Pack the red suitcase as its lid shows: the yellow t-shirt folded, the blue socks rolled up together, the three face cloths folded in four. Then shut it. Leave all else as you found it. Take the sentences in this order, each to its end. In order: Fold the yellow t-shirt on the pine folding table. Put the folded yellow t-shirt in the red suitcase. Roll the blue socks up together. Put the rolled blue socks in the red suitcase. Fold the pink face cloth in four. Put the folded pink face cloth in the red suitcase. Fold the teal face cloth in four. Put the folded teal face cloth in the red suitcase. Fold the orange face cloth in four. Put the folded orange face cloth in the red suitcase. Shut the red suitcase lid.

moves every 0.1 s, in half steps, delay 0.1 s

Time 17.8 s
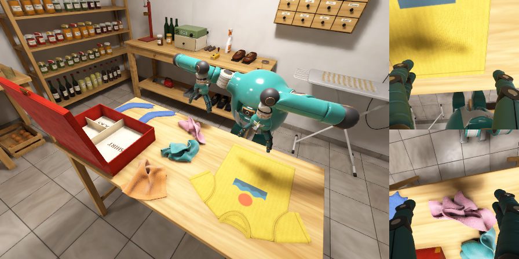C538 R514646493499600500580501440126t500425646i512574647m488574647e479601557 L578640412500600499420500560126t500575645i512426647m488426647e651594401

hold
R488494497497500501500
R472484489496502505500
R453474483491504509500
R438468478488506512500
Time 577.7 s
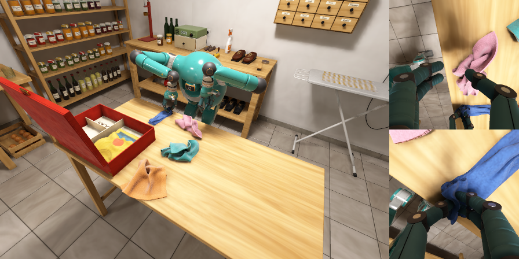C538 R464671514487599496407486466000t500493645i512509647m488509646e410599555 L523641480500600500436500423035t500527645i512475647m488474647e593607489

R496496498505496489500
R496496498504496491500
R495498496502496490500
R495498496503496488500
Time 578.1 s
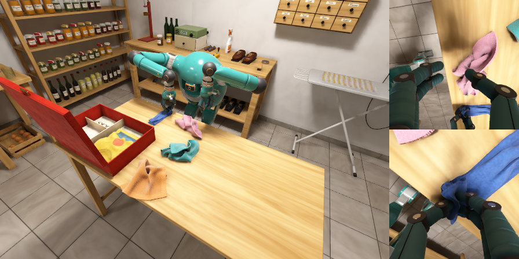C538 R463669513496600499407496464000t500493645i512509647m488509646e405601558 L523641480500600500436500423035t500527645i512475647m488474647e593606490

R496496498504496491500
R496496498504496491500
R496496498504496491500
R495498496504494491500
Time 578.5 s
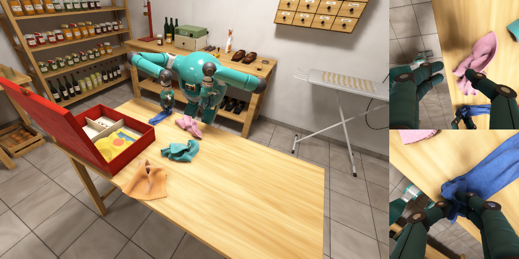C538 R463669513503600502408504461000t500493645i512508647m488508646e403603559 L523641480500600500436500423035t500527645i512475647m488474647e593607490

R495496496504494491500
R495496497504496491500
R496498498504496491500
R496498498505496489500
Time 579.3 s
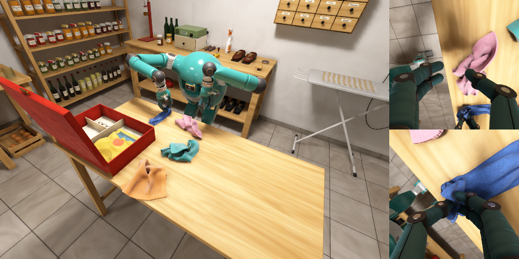C538 R461668512517598509413519455000t500493645i512508647m488508646e400608561 L523641480500600500436500423035t500527645i512475647m488474647e593607489

R495498496504494491500
R495500496504494491500
R495500496504494491500
R496498498504494491500
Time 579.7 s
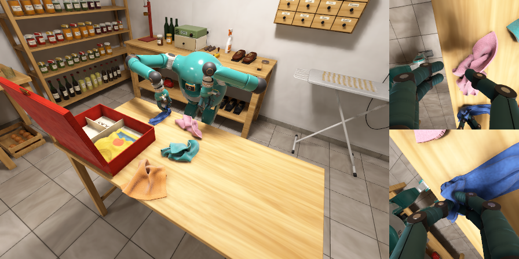C538 R460667511523596513416526452000t500493645i512508647m488508646e399610561 L523641480500600500436500423035t500527645i512475647m488474647e593607489

R496498498506494492500
R495500496505494494500
R495500496505494494500
R495500496504494491500
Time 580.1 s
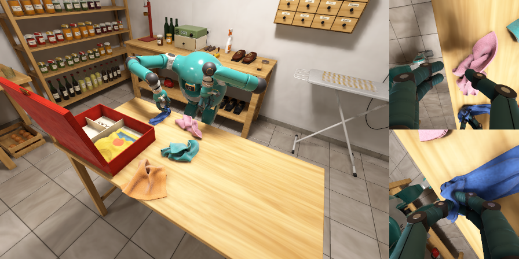C538 R459667511527595517420532450000t500493645i512508647m488508646e399611561 L523641480500600500436500423035t500527645i512475647m488474647e593607489

R495500496504494491500
R495500496506492492500
R495500496505492494500
R497500496503494495500
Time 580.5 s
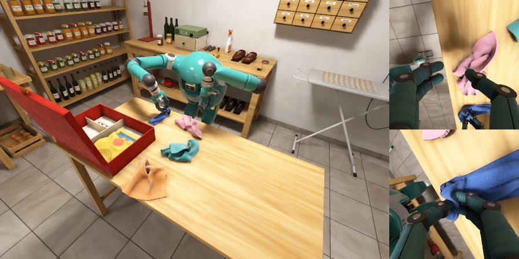C538 R458667510532592522424539448000t500493645i512508647m488508646e399614560 L523641480500600500436500423035t500527645i512475647m488474647e593607489

R496500498502498496500
hold
R500500500501500498500
hold
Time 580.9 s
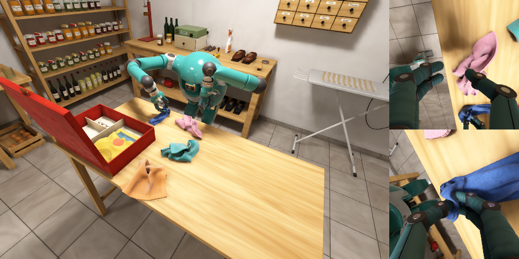C538 R458667510534591525427542447000t500493645i512508647m488508646e400615559 L523641480500600500436500423035t500527645i512475647m488474647e593607489

hold
hold
R499500497501498498500
R497500496504496497500
R497500496504494497500
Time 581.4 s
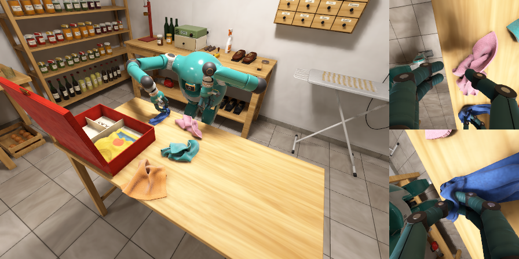C538 R458667510535590525428543446000t500493645i512508647m488508646e400615559 L523641480500600500436500423035t500527645i512475647m488474647e593607489

R498500495504494495500e507500494
R496500494505494494500
R496500494504492495500
R496500494504492495500
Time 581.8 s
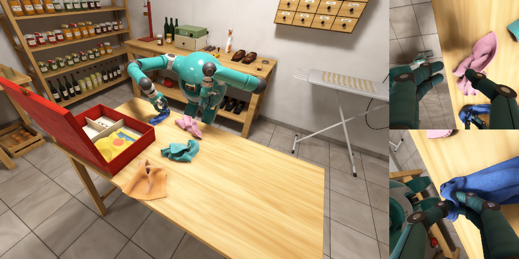C538 R457667509537588530431547445000t500493645i512508647m488508646e402616557 L523641480500600500436500423035t500527645i512475647m488474647e593607489

R498500495504494495500
R498500495505494494500
R496500494505494494500
R496502494504494495500
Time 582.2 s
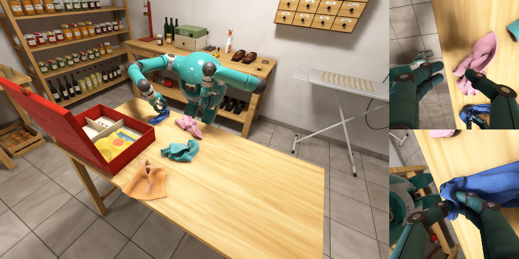C538 R457667508538585535436552443000t500493645i512508647m488508646e404617555 L523641480500600500436500423035t500527645i512475647m488474647e593607489

R498502495504492495500
R498502495504492495500
R498502495505494494500
R498502495505494494500
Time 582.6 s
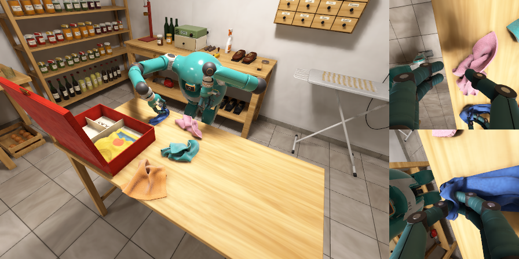C538 R456667506540583540441556442000t500493645i512508647m488507646e407619553 L523641480500600500436500423035t500527645i512475647m488474647e593607489

R497502496506494496500
R498502495506494496500
R496502494506494496500
R498504495505494494500
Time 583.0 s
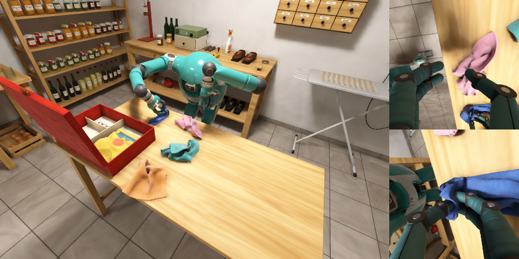C538 R455667505541579546447562442000t500493645i512508647m488507645e411621550 L523641480500600500436500423035t500527645i512475647m488474647e593607489

R498504495505494494500
R497504496504494495500
R497504496506494496500
R497504496
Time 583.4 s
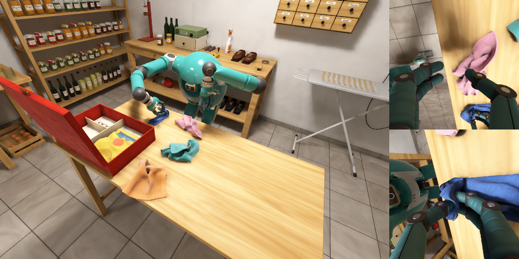C538 R455668505542576550451566442000t500493645i512508647m488507645e414623548 L523641480500600500436500423035t500527645i512475647m488474647e593607489

R500502496504496497500
hold
R500500500
hold
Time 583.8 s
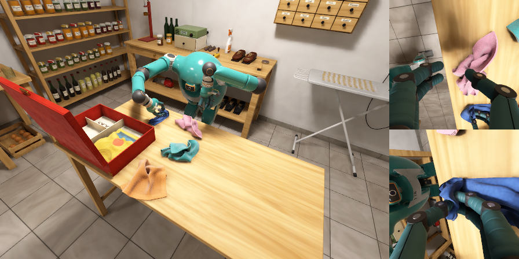C538 R455668504542573554454568443000t500493645i512508647m488507645e417624546 L523641480500600500436500423035t500527645i512475647m488474647e593607489

hold
hold
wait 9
R498500495500498500500
R497500492497496501500
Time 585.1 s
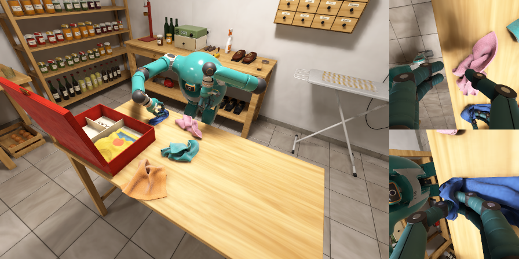C538 R455668504542573554454568443000t500493645i512508647m488507645e418624546 L523641480500600500436500423035t500527645i512475647m488474647e593607489

R498502490497494501500
R498502490497494501500
hold
R498500499500498500500
